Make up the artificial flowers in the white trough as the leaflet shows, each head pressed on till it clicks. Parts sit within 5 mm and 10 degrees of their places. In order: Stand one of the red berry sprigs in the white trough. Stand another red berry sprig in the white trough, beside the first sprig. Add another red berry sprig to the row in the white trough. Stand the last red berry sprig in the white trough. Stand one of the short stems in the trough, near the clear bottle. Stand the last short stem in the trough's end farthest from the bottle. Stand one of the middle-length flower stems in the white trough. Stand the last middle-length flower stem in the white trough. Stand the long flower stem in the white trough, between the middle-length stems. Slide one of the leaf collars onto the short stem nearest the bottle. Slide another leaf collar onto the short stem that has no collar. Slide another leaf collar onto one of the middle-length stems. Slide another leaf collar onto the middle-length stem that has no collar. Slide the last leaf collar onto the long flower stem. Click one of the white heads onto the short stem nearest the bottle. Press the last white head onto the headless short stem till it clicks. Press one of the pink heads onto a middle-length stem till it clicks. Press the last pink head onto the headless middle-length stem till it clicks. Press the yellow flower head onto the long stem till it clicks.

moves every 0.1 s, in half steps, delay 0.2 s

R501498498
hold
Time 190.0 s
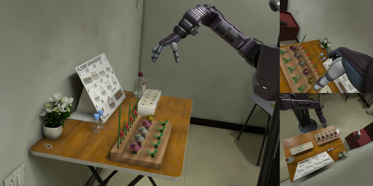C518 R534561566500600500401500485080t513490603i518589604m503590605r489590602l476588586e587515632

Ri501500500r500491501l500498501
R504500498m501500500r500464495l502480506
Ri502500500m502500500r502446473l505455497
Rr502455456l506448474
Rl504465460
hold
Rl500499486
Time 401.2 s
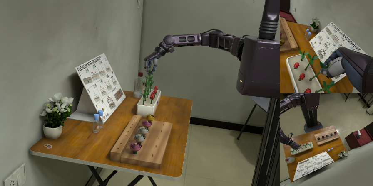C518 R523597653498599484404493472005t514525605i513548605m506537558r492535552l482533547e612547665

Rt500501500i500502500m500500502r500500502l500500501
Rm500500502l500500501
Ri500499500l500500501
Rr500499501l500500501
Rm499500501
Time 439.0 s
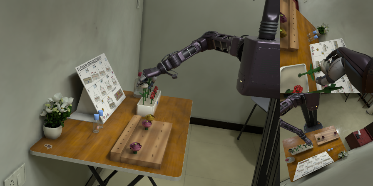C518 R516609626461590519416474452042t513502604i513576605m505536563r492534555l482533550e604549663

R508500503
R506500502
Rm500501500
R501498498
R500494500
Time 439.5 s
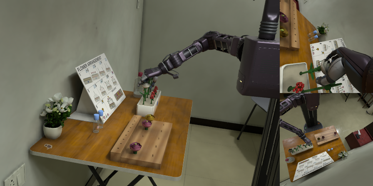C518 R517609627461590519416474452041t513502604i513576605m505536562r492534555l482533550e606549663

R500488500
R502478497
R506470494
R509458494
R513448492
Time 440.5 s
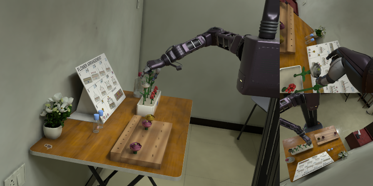C518 R520598626461590519416474452042t513502604i513576605m505537562r492534555l482533550e609544664

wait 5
R503500492t500501500i500498500
R505502484t500506501i500493501m500500499r500500499l500500499
R511502464t500501500i500498500m500499500r500500501l501500500
R517502444t500502500i500499500m500499500
R525504421m500500501r500500501
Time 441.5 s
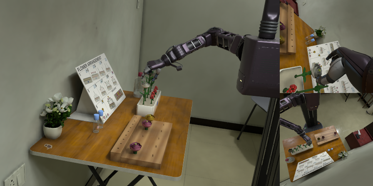C518 R520598625461590519416474452037t513505604i513573605m505537562r492534555l482533550e609544664

R531506405
R533508395
R531512391e427508469
R526518390
R519526391
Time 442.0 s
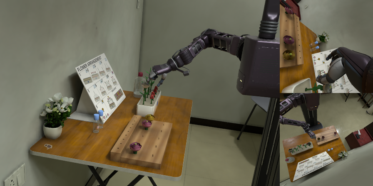C518 R527600605461590519416474452037t513505604i513573605m505537563r492534556l483533550e601546662

R510538394499500497500
R500548397e404540428
R490558405e413544422
R483564413
R479568426500502500500
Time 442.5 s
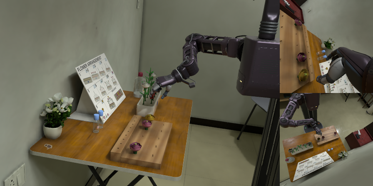C518 R529608580462591519416475453037t513505604i513573605m505537563r492534556l483533550e579552649

R477570437
R477562459
R480552475e487534468
R488534490e494516484
R493518496
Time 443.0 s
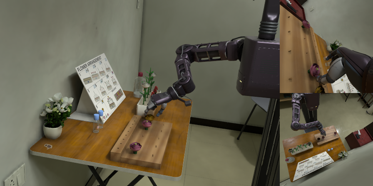C518 R524624565463591519415475454037t513505604i513573605m505537563r492534556l483533550e567565632

hold
R501502498
hold
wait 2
R496510502
R491520506501500503500
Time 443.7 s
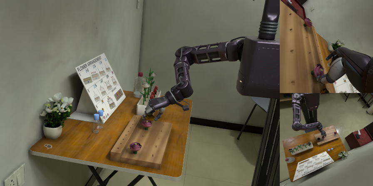C518 R523628564462591519415475453037t513505604i513573605m505537563r492534556l483533550e566568630

R485536509
R482542510
R484538506
R490524505
R497512501
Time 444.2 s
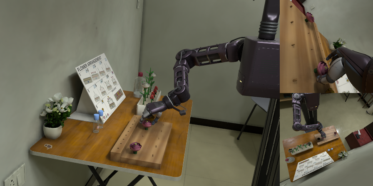C518 R520635566461590519415474453037t513505604i513573605m505537563r492534556l483533550e567571630

hold
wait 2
R499498497t500506500i500494500
hold
hold
R499500497t500505500i500495500
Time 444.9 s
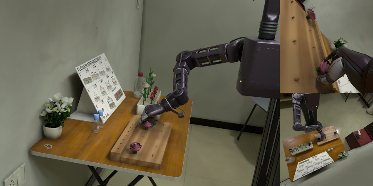C518 R519637566461590519416474453036t513506604i513572605m505537563r492534556l483533550e567573629

Ri500495500
R499502497501500498500t500504500i500495500
R500502500t500503500i500495500
R500502500t500504500i500495500
R500504500t500499500i500495500
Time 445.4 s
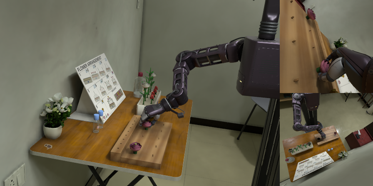C518 R518637566462590519415474453024t513513604i513564605m505537563r492534556l483533550e567573629

Ri500495500
R498504499t499499500i500495500
R498506499t499505500i500497499m501500500r500500499
R500508500t500507500i501495499m500500498r500500497l500500498
R500510500m500500497e498500496
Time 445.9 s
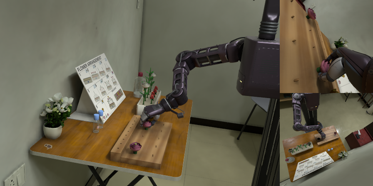C518 R518637566462590519415474453021t513513604i513558606m505536562r492534556l483533550e567573629

R500512500t500507499i500495499l500500498
R498512499m500500498r500500498l500500498
R500512500t500507499m500500498r500500498l500500498
Rr500500498
R500506500r500501498l500501498
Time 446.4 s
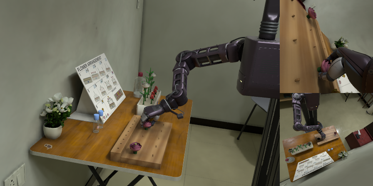C518 R518638566462590519415474453018t513515604i513555605m505538557r492533553l482533548e567573628

R500500500
hold
hold
R498492499
R500482500
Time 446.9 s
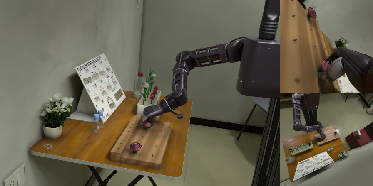C518 R518638566462591519415475453018t513516604i513555605m505538555r492534550l482534545e567573628

R499458504t500504500i500499500
R501436513m500499501e501456524
R504418531e509436542
R507408552l500500501e524426559
R508408572i500497499e544430572
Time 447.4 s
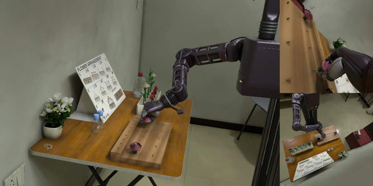C518 R518632568462590519415474453018t513517604i513556605m505537556r492534550l482534545e567569631

R507412584i501496499e560432577
R506416593t500505499e573432579
R507422595l500500499
R509426599500500500500t500504500i500497500
R509428599t500503500e596452558
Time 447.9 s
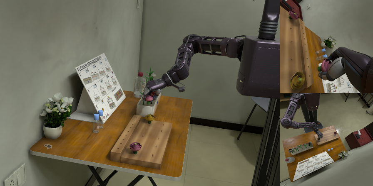C518 R519611585462590519416474453017t513517604i513556605m505537556r492534550l482534546e578552647

R510430602e600456551
R508430601500498500500l500500501e600466541
R509434604m500500501e598476533
R507436607
R508442608t500504499
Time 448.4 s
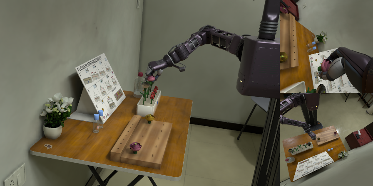C518 R521593610462590519416474453017t513517604i513557605m505537556r492534550l482534545e601541661

R507448610500500500500t500507499i500494499l501500499
R508458613m500500499
R507470617i501494499
R506490619r500501499
R506510616
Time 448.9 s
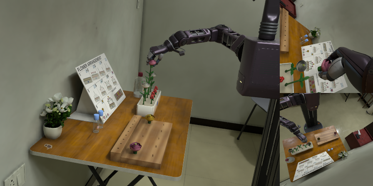C518 R523580636461590518416474452016t513518604i512557605m505537556r492534550l482534545e620541666

R506536604502500501500
R505554587
R504562560
R501558534
R500540514t500504500i500495499
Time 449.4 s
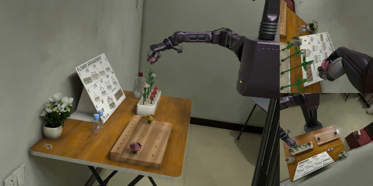C518 R524584663461590518416473452016t513518604i513557605m505537555r492535549l482534545e626545667

R501524503i500496499m500500501r499500501
Rl500500501
hold
Rm500500501
hold
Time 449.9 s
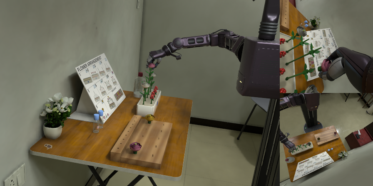C518 R524593668461590519416473452017t513517604i513557605m505537556r491535550l482534545e625547667

hold
R499502494
R498506492
R498508492
R500510493
R501510496
R501510496
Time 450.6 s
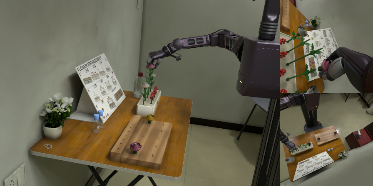C518 R524594667461590519416474452017t513517605i513557605m505537556r491535550l482534546e624546667

R499510497
R499510497
hold
hold
hold
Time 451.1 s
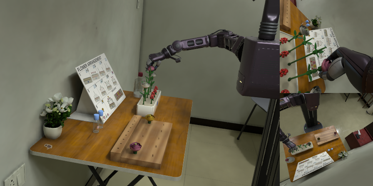C518 R523597667461590519416473452017t513517605i513557605m505537556r491535550l482534546e623547666

R502504501
R505508503
R507512504
R505514503i501495499
R503518502t501505499i501494499
R500520500l500500499
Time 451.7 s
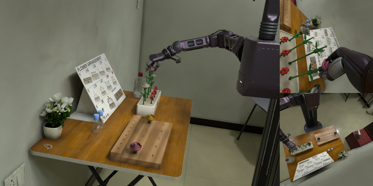C518 R524598668461590519416473452017t512517604i513557605m505537556r491535550l482534546e624547667

R501518498t501506499m500500501r500500499
Rm500500501
R501506498
R501500498
hold
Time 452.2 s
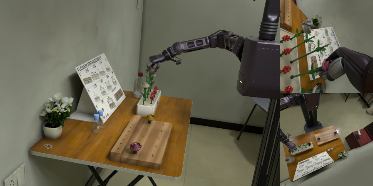C518 R524600668460590519416473452016t512518604i513556605m505538555r491535550l482534545e623547666

R499500497
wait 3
Rt501502500i500498500
Rt501500500i500499500
Rt500498500i500502500
R499500497t500496500i500504500
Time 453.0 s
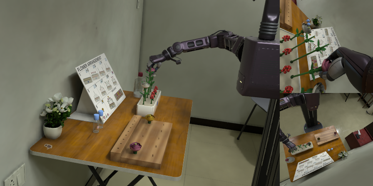C518 R524599668461590519416474452017t513518604i513557605m505537555r491535550l482534545e624547667

Rt500489500i500513500m500500502r500500501l500500501
Rt500482500i500520500m500499504r500500502l501499502
Rt500488500i500515500m500499505r500500503l501498503
hold
Rm500500505l500500501
Rm500500505r500500502l500500501
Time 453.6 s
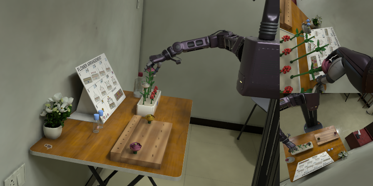C518 R524599668461590519416473452041t513502604i513575606m505537557r491535551l482533547e624547667

Rm499500506l500500501
R501502496m499501507
Rr500500501l500500501
Rm500501506
R501504496m500500504r500499501
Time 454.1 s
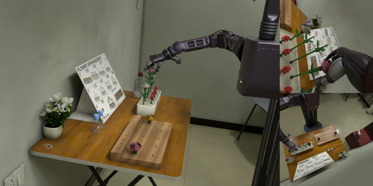C518 R524599668461590519416473452042t513502604i513576605m505537562r491535554l482532549e624547667

R499502494l501501501
hold
hold
hold
R501502496m501500501
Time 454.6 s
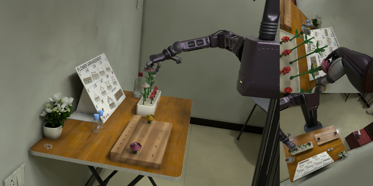C518 R525598668461590519416473452042t513502604i513576605m505537565r491534555l482533550e624547667

hold
Rm501499501
Rm500499500
hold
R503504499m500499499
R508502503
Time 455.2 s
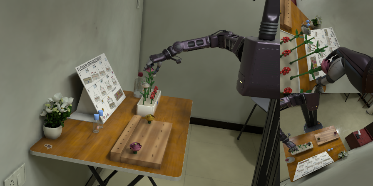C518 R525598667461590519416473452042t513502604i513576605m506536565r491534555l482533550e624547667

R511502505
R511502505m499500500
R508502503m499501500
R504500501
R503498499m500501500
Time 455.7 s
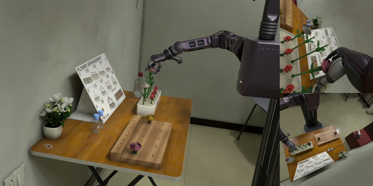C518 R526598668461590519416473452042t513502604i513576605m505535563r491534555l482533550e626548667

R500496500
R499492497
R499484497
R503474495
R508464495
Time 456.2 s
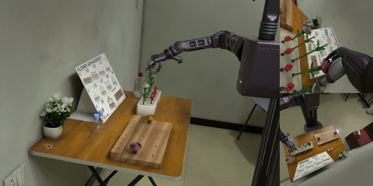C518 R527598669461590519416474452042t513502604i513576605m505537562r491534555l482533550e626548667

R513452492
R515448491
R513462492
R505482496
hold
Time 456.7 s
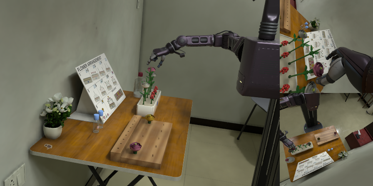C518 R529588668461590519416473452042t513502604i513577605m505537562r491534555l482533550e630548667

hold
hold
hold
R491520499
R483542501
R482550502
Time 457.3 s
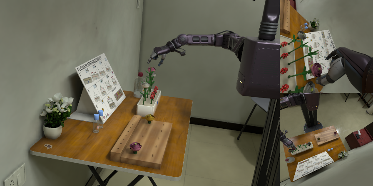C518 R529587668461590519416473452042t513502604i513577605m505537562r491534555l482533550e631548667

R489544502
R494528501
R498518499
R499510497
R502508497
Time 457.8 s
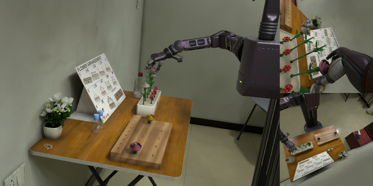C518 R526597669461590519416473452042t513502604i513577605m505537562r491534555l482533550e626548667

hold
R501502498
hold
hold
hold
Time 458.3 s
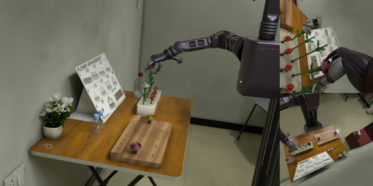C518 R526598669461590519416473452042t513502604i513577605m505537562r491534555l482533550e626548667

R503500499
R504500501m500500501
R501500498
R494502494
R489502491
R489502491m500500502
R493500493
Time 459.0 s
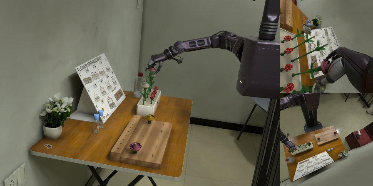C518 R526598669461590519416473452042t513502604i513577605m505537562r491534555l482533550e626548667

R493500496
Rm501499501
R498498496
R501494496
R502486497m500500501
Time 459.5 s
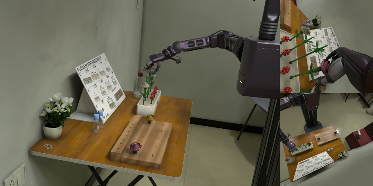C518 R524598668461590519416473452042t513502604i513577605m505537563r491534555l482533550e624548667

R502474497
R506462494m499501499
R513452492
R515448491
R512462493
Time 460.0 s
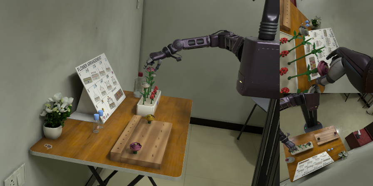C518 R525594668461590519416474452042t513502604i513577605m506536563r491534555l482533550e625547667

R506482494
hold
hold
hold
hold
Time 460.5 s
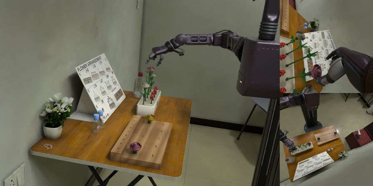C518 R527587667461590519416474452042t513502604i513577605m505537562r491534555l482533550e629548667

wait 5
R495520508
R489542517
R488552518
R491544511
R496530502
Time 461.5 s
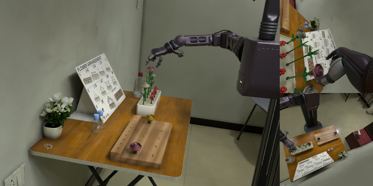C518 R526591668461590519416473452042t513502604i513577605m505537562r491534555l482533550e627548667

R499518497
R499510497
R501506496
hold
R502502497
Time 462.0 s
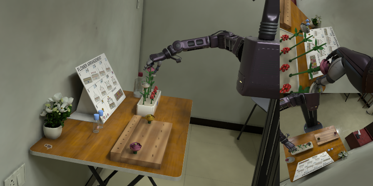C518 R525598670461590519416473452042t513502604i513577605m505537562r491534555l482533550e624548667

hold
hold
hold
R494500501m500499502
R490500501
R492500497
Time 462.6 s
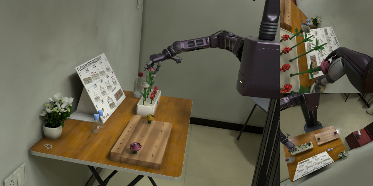C518 R525598670461590519416473452042t513502604i513577605m505537561r491534555l482533550e624548667

R501502491
R507502490
R508502488m501500501
hold
hold
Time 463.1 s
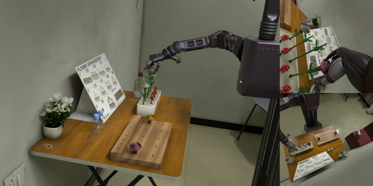C518 R524598669461590519416473452042t513502604i513577605m505536562r491534555l482533550e624548667

hold
R501500496m500501501
R502500494
R502498494
hold
R502498497
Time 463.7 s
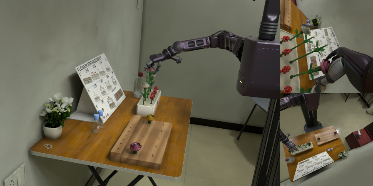C518 R525598668461590519416473452042t513502604i513577605m506537563r491534555l482533550e625548667

Rm499500500
hold
R499498497m499499500
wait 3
R502498497
hold
hold
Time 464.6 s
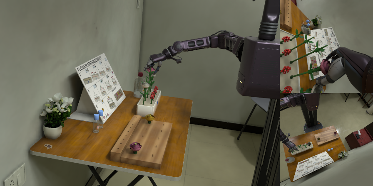C518 R525598668461590519416474452042t513502604i513577605m505536563r491534555l482533550e625548667

R501498498
hold
R501496498
hold
R499494497
R499492497
R499488497
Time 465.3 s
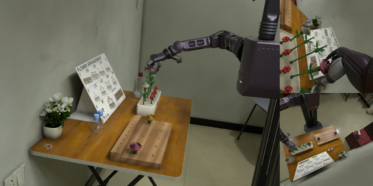C518 R525598668461590519416474452042t513502604i513577605m505536563r491534555l482533550e625548667

R502480497
R506470494
R510458492
R515448491
R514452493
